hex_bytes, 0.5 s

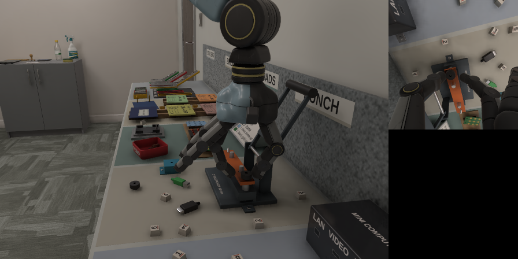R 97 271 537, 0 100 0, -99 0 12, 31, tips 0 -29 176, 30 125 157, 0 25 178, -30 124 157. Camera 351, 0 33 94, 100 1 0

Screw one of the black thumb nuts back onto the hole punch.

8317BD800804800661CFD800800800800800800800800800800800800
